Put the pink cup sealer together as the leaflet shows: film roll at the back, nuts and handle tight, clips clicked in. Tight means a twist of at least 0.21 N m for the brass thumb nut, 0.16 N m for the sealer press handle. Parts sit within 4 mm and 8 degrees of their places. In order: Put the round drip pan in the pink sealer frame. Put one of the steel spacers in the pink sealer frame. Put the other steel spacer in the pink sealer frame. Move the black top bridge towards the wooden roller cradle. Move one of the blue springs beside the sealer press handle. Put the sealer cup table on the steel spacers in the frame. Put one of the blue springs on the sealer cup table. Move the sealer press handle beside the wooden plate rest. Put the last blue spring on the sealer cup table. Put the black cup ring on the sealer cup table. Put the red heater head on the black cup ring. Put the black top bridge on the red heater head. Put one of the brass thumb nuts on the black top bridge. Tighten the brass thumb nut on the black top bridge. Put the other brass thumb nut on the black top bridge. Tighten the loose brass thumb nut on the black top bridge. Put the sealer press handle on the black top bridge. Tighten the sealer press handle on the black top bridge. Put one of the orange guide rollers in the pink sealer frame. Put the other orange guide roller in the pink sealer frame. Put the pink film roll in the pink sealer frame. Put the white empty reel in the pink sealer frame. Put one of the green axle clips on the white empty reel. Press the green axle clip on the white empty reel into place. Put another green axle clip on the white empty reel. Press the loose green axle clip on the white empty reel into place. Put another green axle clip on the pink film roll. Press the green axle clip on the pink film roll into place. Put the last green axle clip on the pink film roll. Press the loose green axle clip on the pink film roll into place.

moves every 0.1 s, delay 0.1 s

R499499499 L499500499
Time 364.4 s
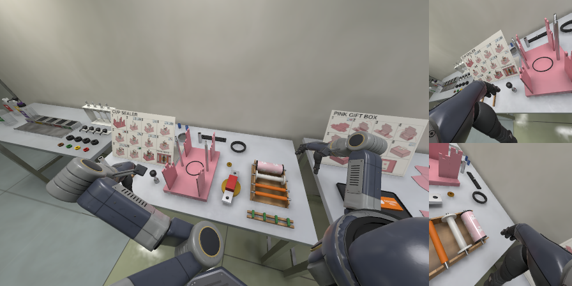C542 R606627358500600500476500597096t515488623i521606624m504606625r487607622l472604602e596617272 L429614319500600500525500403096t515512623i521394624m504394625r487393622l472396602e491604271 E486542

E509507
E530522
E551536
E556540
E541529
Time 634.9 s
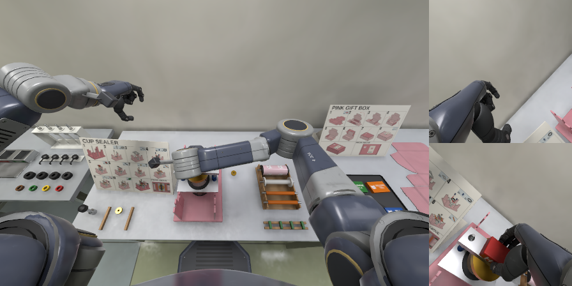C552 R481630321504600498497502600038t515519624i520572625m504572626r488572621l472568609e556579315 L433579348507596526475526407041t515491617i515415618m506457574r490460566l479461559e374555252 E500552

R501507498
R501518498
R502522499m501487495r500495499l501499500e501509497
R501520499e500508497
R501515499e500506498
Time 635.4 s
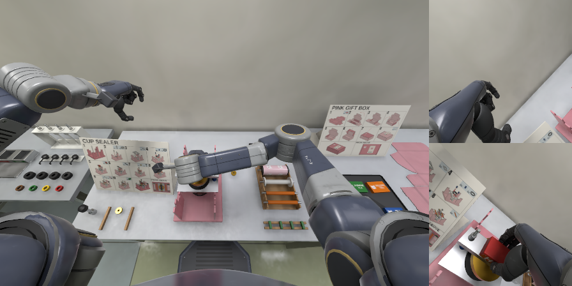C552 R481640321504600498497502600038t515519624i520572625m504572626r488572622l472568609e556584314 L433579348507596526475526407041t515491617i515415618m506457574r490460566l479461559e374555252 E500552

R501510498e499504498
R501504499e500502499
hold
hold
R501499499500500500500
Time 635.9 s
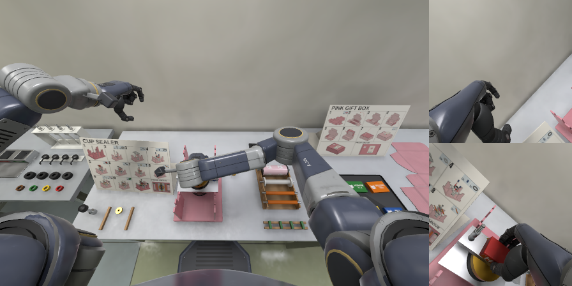C552 R481643322504600499497501600038t515519624i520572625m504572625r488572622l472567608e556585314 L433580348507596526475526407041t515491617i515415618m506457574r490460566l479461559e374555252 E500552

R501501499t500531491i500483496m500491497r500496499
Rt500511498i500494499m500497499r500499500
R502499498t500499500i500501500m500501500r500501500l500501500
R502499499t500498500i500502500m500502500r500502500l500503500
R502496499t500497500i500503500m500503500r500504500l500504500
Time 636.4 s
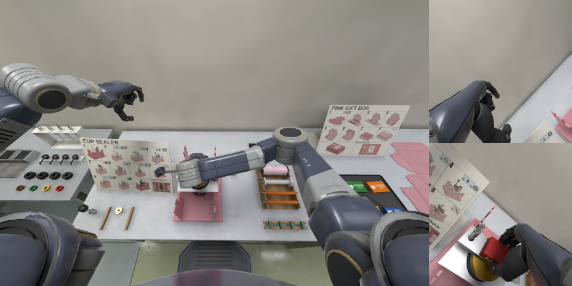C552 R481643322504600499497501600042t516517625i520574626m504574626r488573622l472568608e556585313 L433580348507596526475526407041t515491617i515415618m506457574r490460566l479461559e374555252 E500552

R501483499t500497500i500504500m500504500r500505500l500505500
R501467499t500490500i500511500m500511500r500511500l500516501e500485505
R501455499t500492500i500508500m500509500r500509500l501513501e499479507
R503451500t500495500i501505500e500477507
R511458508t500500499l500504499e511480505
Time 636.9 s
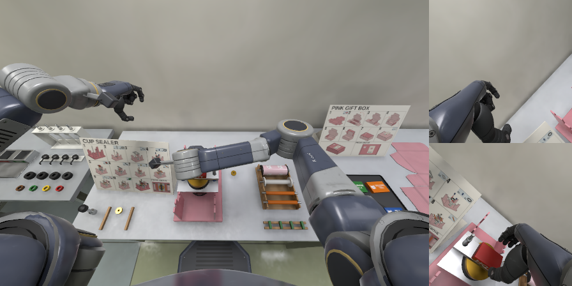C552 R481625322504600499497501600061t515508625i520584626m504584626r488585622l473584610e556577316 L433579348507596526475526407041t515491617i515415618m506457574r490460566l479461559e374555252 E500552

R521471517t500501500e524484502
R530495524500500501500
R534516528
R535527529500501501500
R534528529e537510486
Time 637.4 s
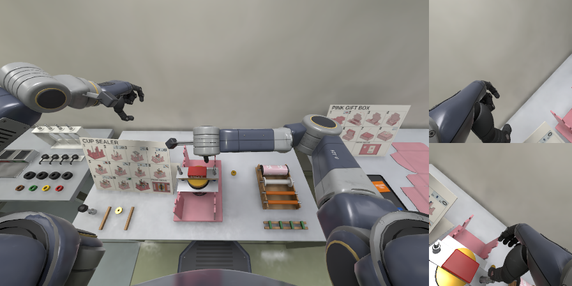C552 R496624335503600498498502600060t515509625i521584626m504585626r488585622l472587609e574577313 L433579348506596526475526407041t515491617i515415618m506457574r490460566l479461559e374555252 E500552

R534528528e534507485
R534527528501500501500e531508484
R534527528e528510483
R534528528501501501500e523509484
R534528529e520508485
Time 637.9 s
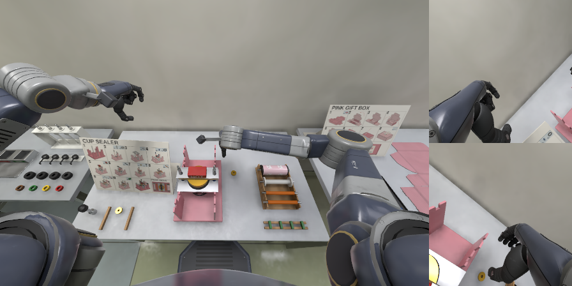C552 R514640351501600499498501600060t515509625i521584626m504585626r488585622l472587609e590581304 L433579348506596526475526407041t515491617i515415618m506457574r490460566l479461559e374555252 E500552

R534527529e516507487
R534527528e513507488
R534527528501500501500e510506490
R534527528501501501500
R533527528
